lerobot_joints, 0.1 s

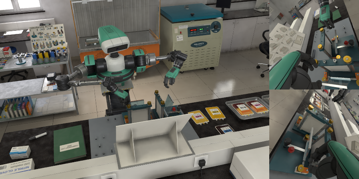R joints 99 45 -85 119 95 -58 -1, 406 3 198, -1 0 -100, 27 96 0, 5, tips 15 35 125, 24 53 125, 6 56 126, -10 41 57, -22 40 52. L joints 121 86 -89 103 121 -84 -37, 428 342 314, 0 1 -100, -50 86 0, 34, tips 15 -22 124, 24 -72 125, 6 -71 125, -10 -40 66, -21 -39 59. Torso joints 239. Base. Camera 1816 -171 1187, -84 15 -52, 21 98 -4
{"right_j1.pos": 99.1, "right_j2.pos": 45.1, "right_j3.pos": -85.4, "right_j4.pos": 118.6, "right_j5.pos": 95.0, "right_j6.pos": -57.7, "right_j7.pos": -1.0, "right_grip.pos": 5, "right_thumb_x.pos": 15.1, "right_thumb_y.pos": 35.0, "right_thumb_z.pos": 124.5, "right_index_x.pos": 24.1, "right_index_y.pos": 53.3, "right_index_z.pos": 125.4, "right_middle_x.pos": 6.2, "right_middle_y.pos": 56.1, "right_middle_z.pos": 125.5, "right_ring_x.pos": -9.7, "right_ring_y.pos": 40.6, "right_ring_z.pos": 57.2, "right_little_x.pos": -21.6, "right_little_y.pos": 40.4, "right_little_z.pos": 52.3, "left_j1.pos": 120.6, "left_j2.pos": 85.7, "left_j3.pos": -88.8, "left_j4.pos": 103.4, "left_j5.pos": 120.5, "left_j6.pos": -83.8, "left_j7.pos": -37.1, "left_grip.pos": 36, "left_thumb_x.pos": 15.4, "left_thumb_y.pos": -21.9, "left_thumb_z.pos": 124.0, "left_index_x.pos": 23.7, "left_index_y.pos": -71.5, "left_index_z.pos": 125.2, "left_middle_x.pos": 6.1, "left_middle_y.pos": -71.2, "left_middle_z.pos": 125.2, "left_ring_x.pos": -9.8, "left_ring_y.pos": -40.4, "left_ring_z.pos": 66.0, "left_little_x.pos": -20.9, "left_little_y.pos": -39.3, "left_little_z.pos": 59.1, "t1.pos": 239.0, "forward.pos": 0.0, "left.pos": 0.0, "turn_left.pos": 0.0}

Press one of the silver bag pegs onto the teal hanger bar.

{"right_j1.pos": 101.8, "right_j2.pos": 33.2, "right_j3.pos": -83.0, "right_j4.pos": 106.2, "right_j5.pos": 97.0, "right_j6.pos": -60.8, "right_j7.pos": -1.1, "right_grip.pos": 0, "right_thumb_x.pos": 15.9, "right_thumb_y.pos": 45.7, "right_thumb_z.pos": 121.1, "right_index_x.pos": 22.4, "right_index_y.pos": 47.6, "right_index_z.pos": 123.2, "right_middle_x.pos": 5.5, "right_middle_y.pos": 50.2, "right_middle_z.pos": 123.0, "right_ring_x.pos": -9.7, "right_ring_y.pos": 41.1, "right_ring_z.pos": 56.7, "right_little_x.pos": -21.4, "right_little_y.pos": 40.8, "right_little_z.pos": 51.9, "left_j1.pos": 120.4, "left_j2.pos": 85.7, "left_j3.pos": -89.0, "left_j4.pos": 103.3, "left_j5.pos": 120.5, "left_j6.pos": -83.6, "left_j7.pos": -37.3, "left_grip.pos": 36, "left_thumb_x.pos": 15.6, "left_thumb_y.pos": -21.5, "left_thumb_z.pos": 124.5, "left_index_x.pos": 23.9, "left_index_y.pos": -71.7, "left_index_z.pos": 125.2, "left_middle_x.pos": 6.2, "left_middle_y.pos": -71.2, "left_middle_z.pos": 125.2, "left_ring_x.pos": -9.9, "left_ring_y.pos": -40.6, "left_ring_z.pos": 65.2, "left_little_x.pos": -21.4, "left_little_y.pos": -39.2, "left_little_z.pos": 58.6, "t1.pos": 239.6, "forward.pos": -0.1, "left.pos": 0.0, "turn_left.pos": 0.0}
